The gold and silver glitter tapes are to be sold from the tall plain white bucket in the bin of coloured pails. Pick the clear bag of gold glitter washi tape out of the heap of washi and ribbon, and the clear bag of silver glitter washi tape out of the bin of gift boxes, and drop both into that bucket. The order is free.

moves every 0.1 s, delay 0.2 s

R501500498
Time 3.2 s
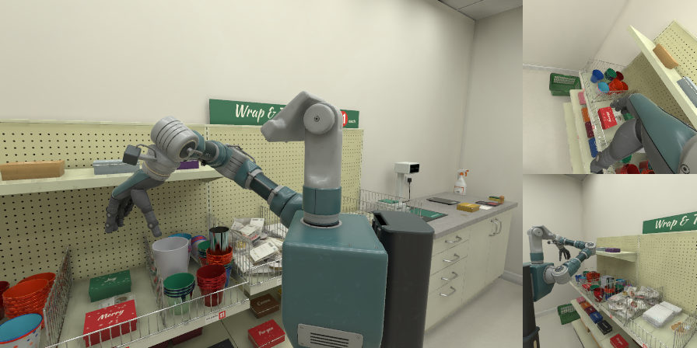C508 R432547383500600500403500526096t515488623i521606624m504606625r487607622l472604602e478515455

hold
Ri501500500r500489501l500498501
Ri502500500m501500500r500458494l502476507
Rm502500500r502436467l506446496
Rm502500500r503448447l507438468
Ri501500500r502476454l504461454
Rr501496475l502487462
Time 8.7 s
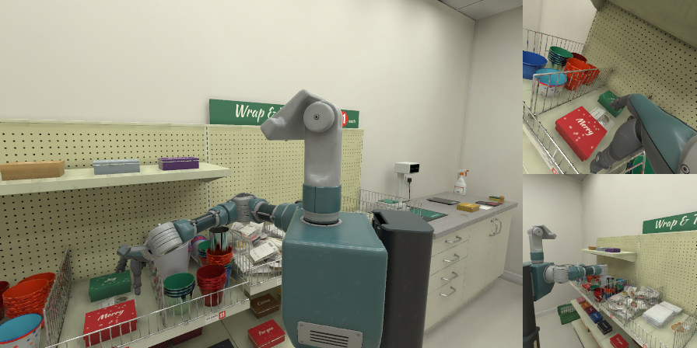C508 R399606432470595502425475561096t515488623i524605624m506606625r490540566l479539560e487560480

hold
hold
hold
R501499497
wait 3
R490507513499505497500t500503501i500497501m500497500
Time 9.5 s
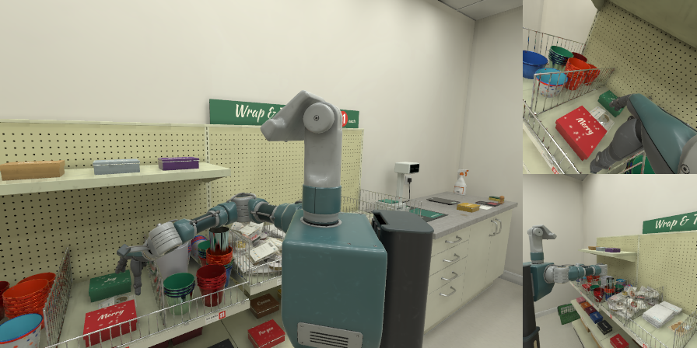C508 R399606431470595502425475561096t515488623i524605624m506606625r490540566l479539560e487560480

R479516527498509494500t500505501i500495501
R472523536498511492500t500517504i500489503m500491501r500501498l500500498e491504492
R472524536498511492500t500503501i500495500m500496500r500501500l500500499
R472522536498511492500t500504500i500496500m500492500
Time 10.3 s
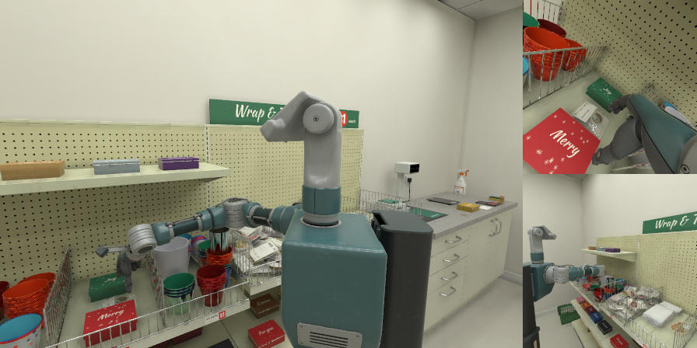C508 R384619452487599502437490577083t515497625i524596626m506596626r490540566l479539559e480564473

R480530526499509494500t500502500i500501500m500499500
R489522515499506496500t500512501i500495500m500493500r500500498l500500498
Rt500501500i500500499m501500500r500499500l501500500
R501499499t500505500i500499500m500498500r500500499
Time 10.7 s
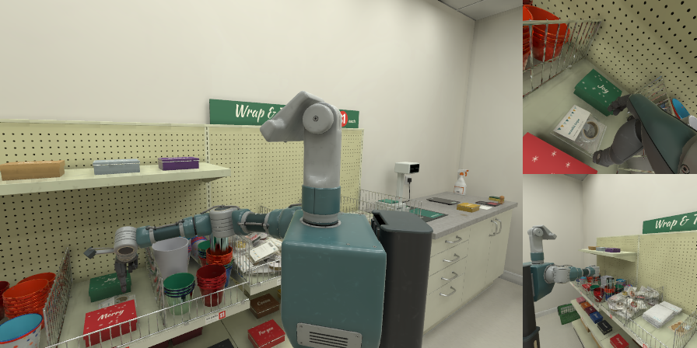C508 R373630466498600500448499586079t515499624i524594626m506593625r490540566l479539560e470568460

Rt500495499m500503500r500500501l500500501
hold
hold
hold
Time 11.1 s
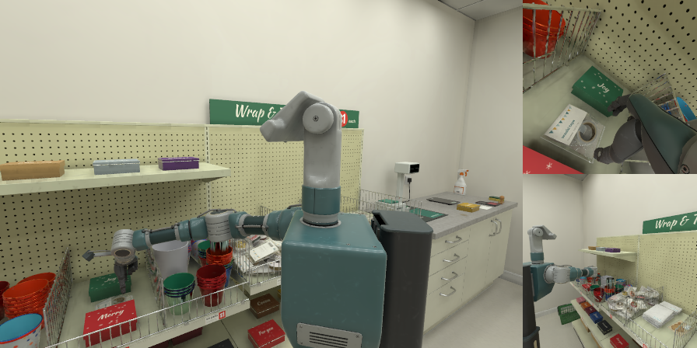C508 R372632468500600500450500587072t515504625i524593626m506591625r490540565l479539559e468569457

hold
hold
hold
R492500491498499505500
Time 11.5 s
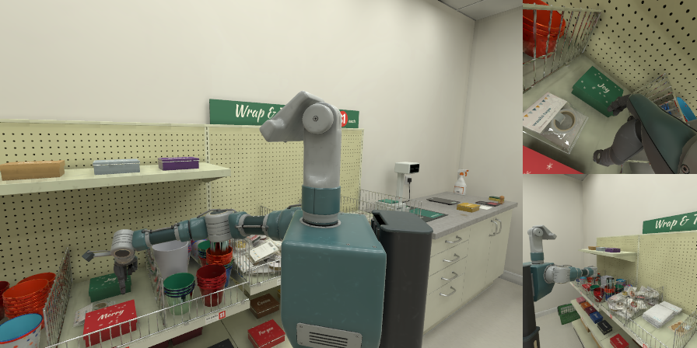C508 R372633468500600500450500587076t515501624i524592626m506592625r490540566l478539560e468569457

R482502483495499509500
R476503478494499511500e491504482
R476504479494499512500
R476503480493498513500
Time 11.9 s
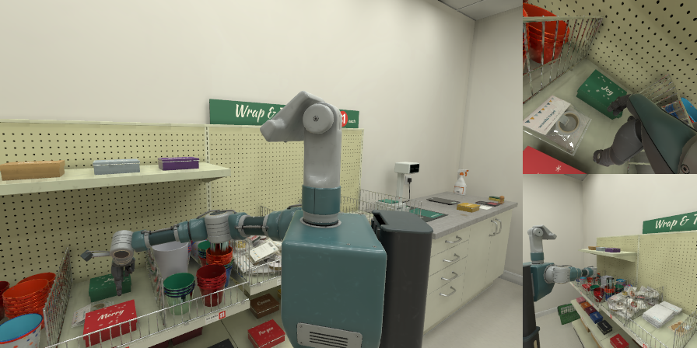C508 R369633465494600496449500586076t515501624i524592626m506592625r490540566l478539560e467570456

R479506481493498512500
R486512486496499508500
R495519492
R500522497
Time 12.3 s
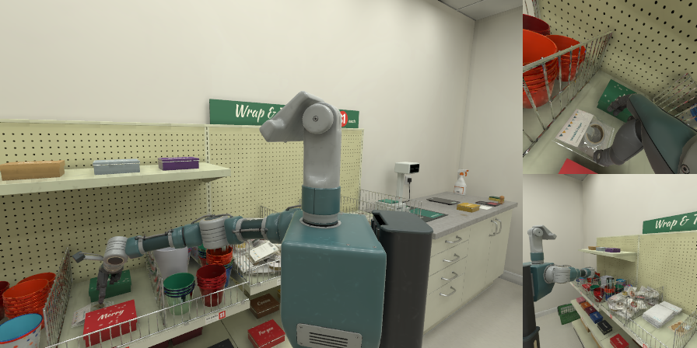C508 R358635457478597486447500585076t515501624i524592626m506592625r490540566l478539560e465573450

R502520498
R503517499
R502513499
R502507499
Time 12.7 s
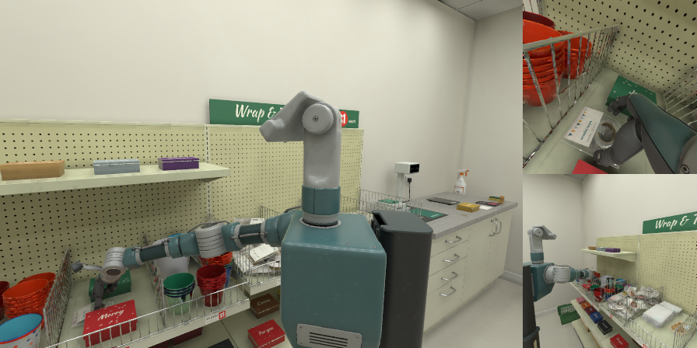C508 R356644455475596485447500585076t515501624i524592626m506592625r490540566l478539560e463577444

Ri500500499
hold
Rt499507500i500497499m500494500
Rt499512500i500491500m500489500
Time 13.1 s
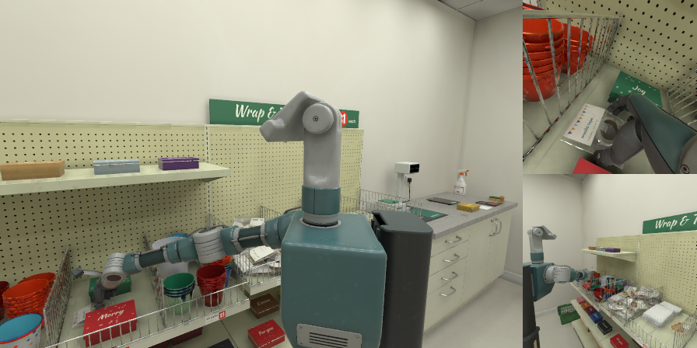C508 R356647455475596485447499585077t516500624i524593626m506593625r490540566l478539560e463579441

Rt499507500i500493500
Rt500506500i500493500m500495500
Rt500501501i500494501m500495500
Rt500506501i500497501m500498500r500500499
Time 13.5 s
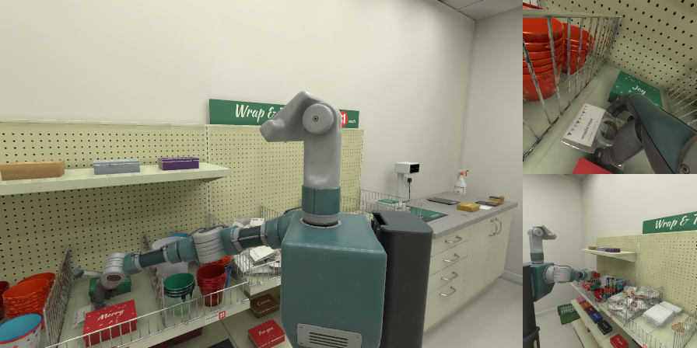C508 R356647455475596485447500585067t515505624i524588625m506586626r490540566l478539560e463579441

Rt500508500i500497500r500500497l501501498
Rm500498499
Rr500500497l501500497
Rr500500497l500500498
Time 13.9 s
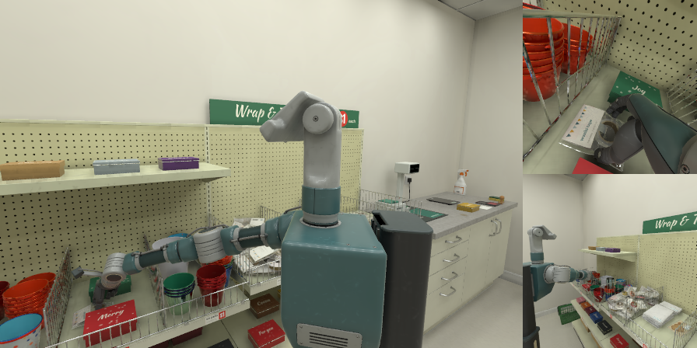C508 R356647455475596485447500585066t515504625i524586626m506585626r490540565l479539559e463579441

Rt500507500i500497500m500497500l500500498
Ri500496500r500501498l500501498
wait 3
R503499499
R504499499
hold
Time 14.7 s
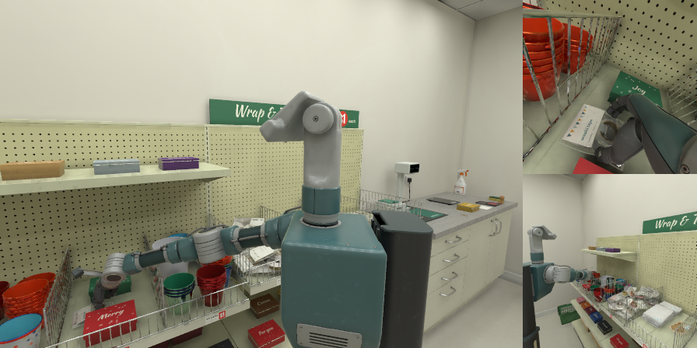C508 R356647455475596485447499585064t515506624i524585625m507585625r490541560l479540555e463579441

Rt500507500
hold
R502498498
R502492499500501500500
R502485499499501500500m500497499
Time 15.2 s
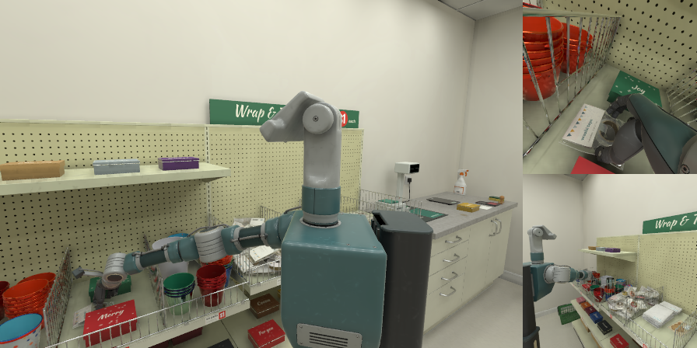C508 R356647455475596485447499585063t515507624i524585625m507584625r490541560l479540555e463579442

R502477499
R503473498
R503469498e502483513
R502470498
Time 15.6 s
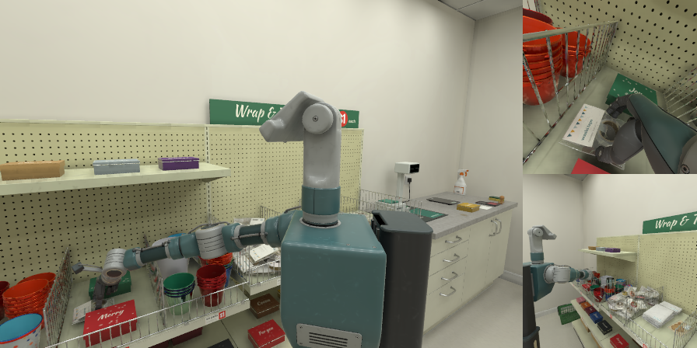C508 R356643455475596485448500586062t515507624i524585625m507584625r490541560l479540555e464577445

R502480499
R502492498
hold
hold
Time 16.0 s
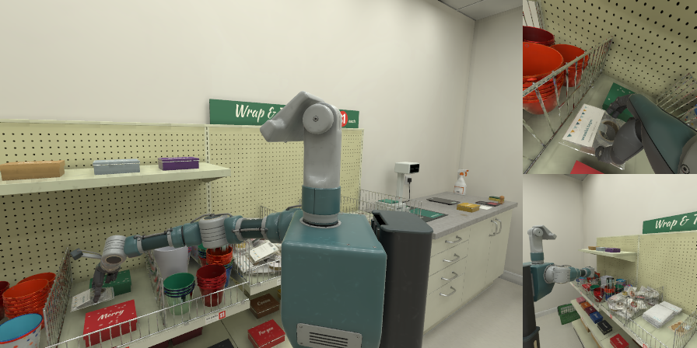C508 R356632455475596485448500586062t515507624i524585625m507584625r490541560l479540555e465571450

hold
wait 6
Rm499497500
hold
hold
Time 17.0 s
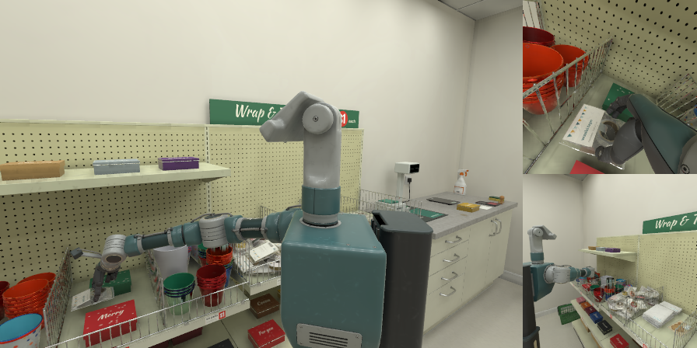C508 R357632455475596485448500586062t515507624i524585625m507584625r490541560l479540555e465571450

Ri500496500
hold
hold
hold
Rt501507500
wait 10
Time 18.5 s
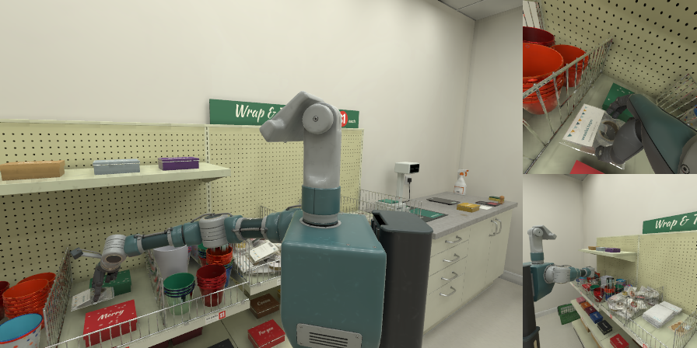C508 R357632455475596485448500586061t515508624i524584625m506583625r490541560l479540555e465571450

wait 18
R509481505505495498500
R518463511509491496500
R527456516512488495500
R531463515513488494500
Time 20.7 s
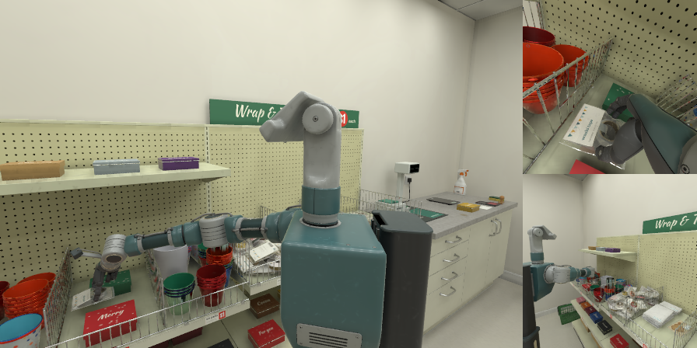C508 R357630455477596486446499584061t515508624i524584625m506583625r490541560l479540555e466570452

R532469514514488494500
R532471511514488494500e522480528
R533473508515488493500
R532473506515489494500
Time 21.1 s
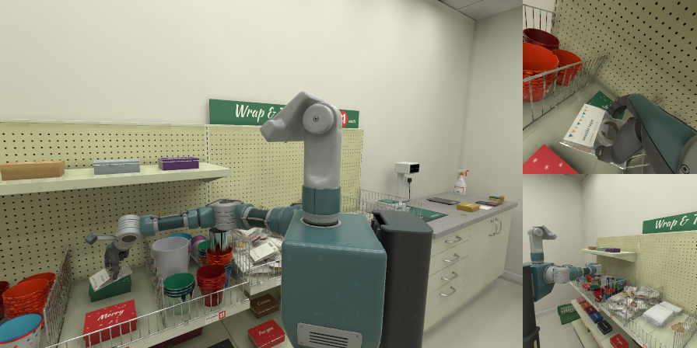C508 R369614463485599501433489573061t515508624i524584625m506583625r490541560l479540555e475562468

R531475503515490494500
R530475502515490494500
R529476501515490494500
R527476501515490494500e515485511
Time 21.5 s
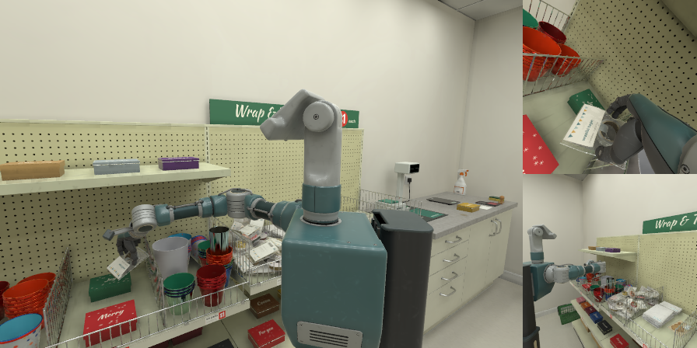C508 R382603467491598520421481558061t515508624i524584625m506583625r490541560l479540555e484554477

R526477500515490494500e514483509
R525478500515490494500
R523479502515489494500
R522480506514489494500
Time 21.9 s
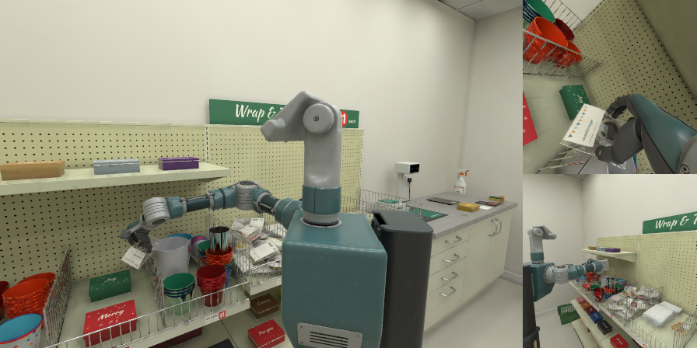C508 R393593468494592540412476541061t515508624i524584625m506583625r490541560l479540555e491548482

R520481511513488493500
R519482516513488493500
R517484522512487492500
R516487528511487492500
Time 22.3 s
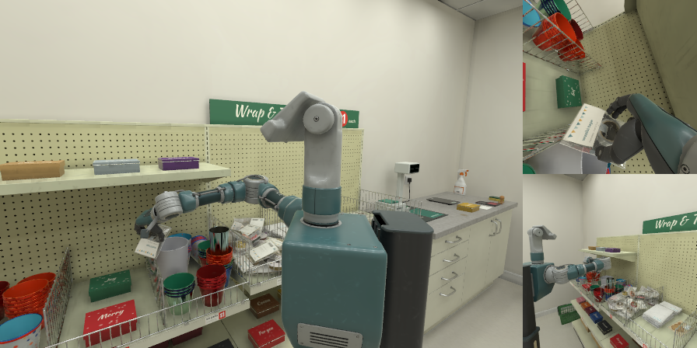C508 R402585472494582556405478522061t515508624i524584625m506583625r490541560l479540555e498544486

R513490535509486491500e532497513
R512493538508486491500e532499512
R510497537509486491500e529501510
R508501532509487491500
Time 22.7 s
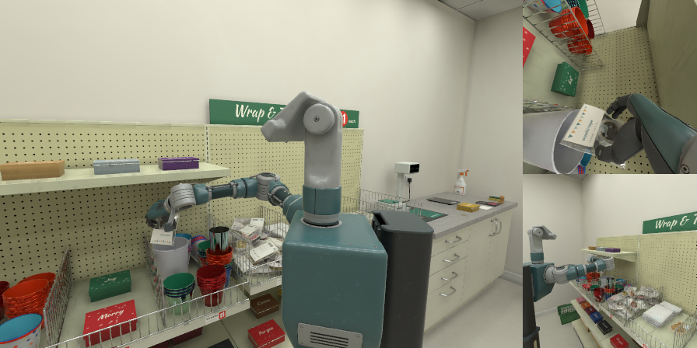C508 R408579484491573567401487500061t515508624i524584625m506583625r490541560l479540555e510542492

R505501519506491494500
hold
hold
hold
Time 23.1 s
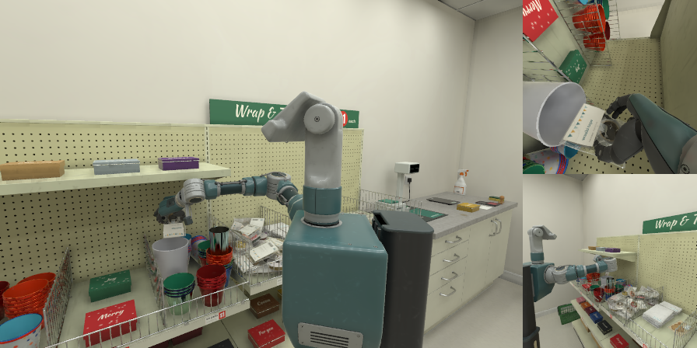C508 R411579498487567573402500483061t515508624i524584625m506583625r490541560l479540555e519542495

hold
hold
R501500499
R500500499
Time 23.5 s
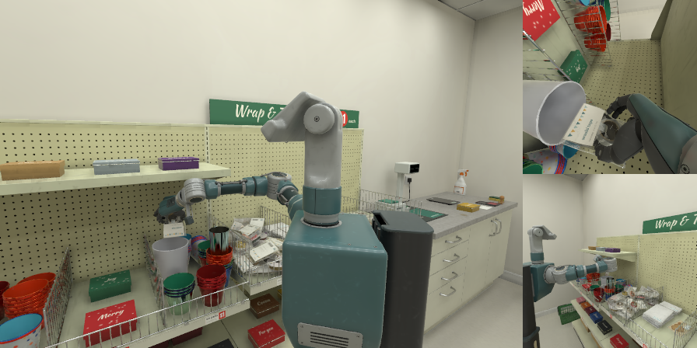C508 R411579497486567573402500482061t515508624i524584625m506583625r490541560l479540555e519543495

hold
hold
hold
hold
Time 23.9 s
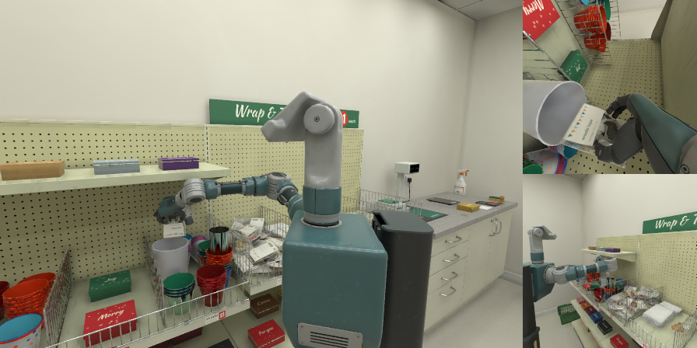C508 R410579498486567573402500482060t515508624i524584625m506583625r490541560l479540555e519543495

hold
R495510495
R491521491
R491528491
R495526495
R499524498
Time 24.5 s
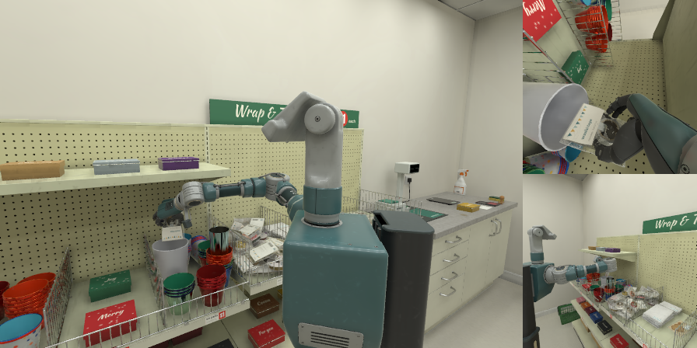C508 R409583496486567573402500482060t515508624i524584625m506583625r490541560l479540555e517544494

R501521499
R501513499t500501501i500501501m500502501r500500501l500500501
R501505498t500491501i500509501m500511501r500500502l500499502
Rt500485500i500514500m500517500r500498503l500499504
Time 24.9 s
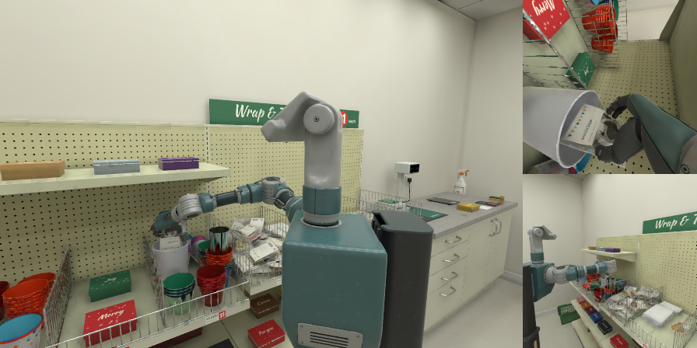C508 R407593495486567573402500482060t515508624i524584625m506583625r490541560l479540555e515547494

Rt500486499i499512499m500515499r500498503l500499504
Rt500492499i500509499r500500502
Ri500504500m500503500r500500502
Rr500501501
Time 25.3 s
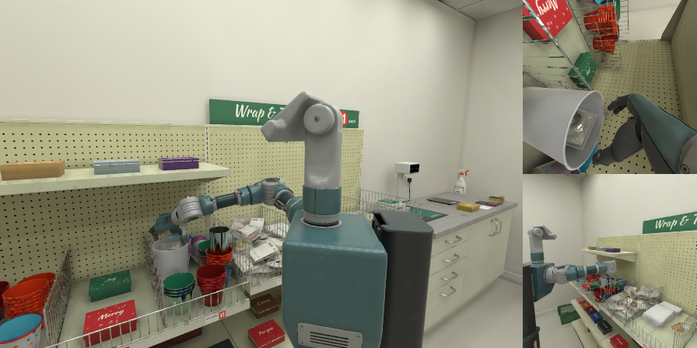C508 R407595495486567573402500482088t515495625i524597626m506598625r490539563l478539558e515548494

Rr500501502
hold
hold
hold
R513487508500499502500
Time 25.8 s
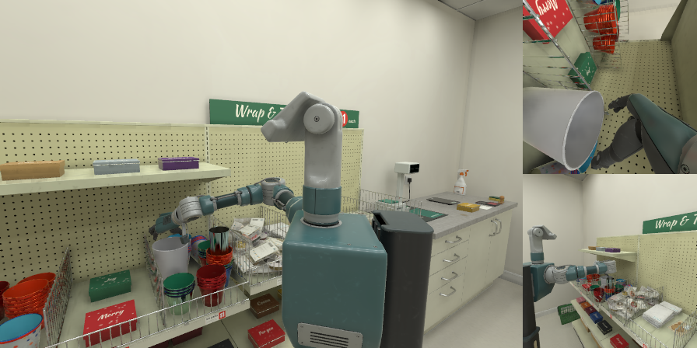C508 R407595495486567573402500482094t515492624i524601626m506602625r490540566l478539560e515548494

R527475518500498505500
R541474525499498506500
R546484526499498505500
R547491526497498504500
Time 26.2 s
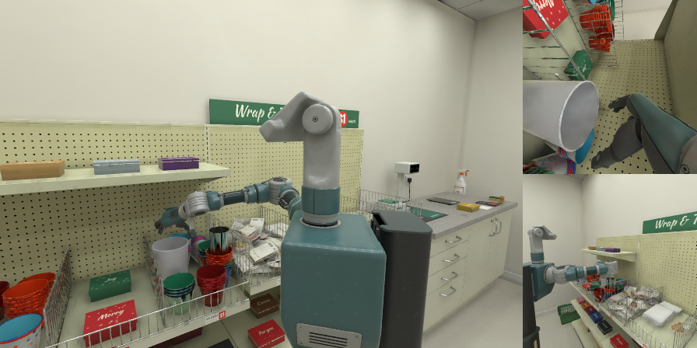C508 R414589500482566573402495480094t515492624i524601626m506602625r490541566l478539560e522548496

R547495525496499503500
R548496524495499502500
R549497524494499501500
R550498524493499500500
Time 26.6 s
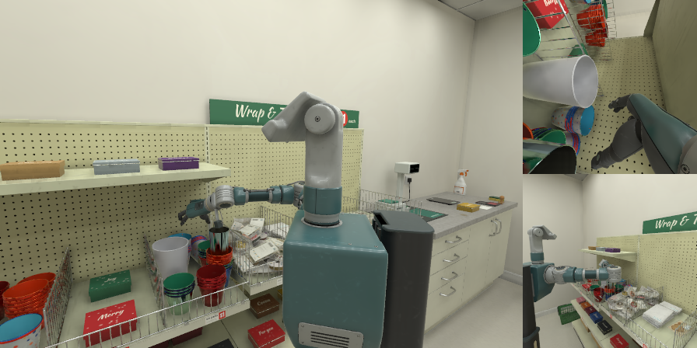C508 R433585511477568570403489479094t515492624i524601626m506602625r490541566l478539560e546553498

R549499524492499500500t500499500i500501500e546518486
R549501523491499499500e542519485
R549502522490499499500e539519483
R550504522490499498500
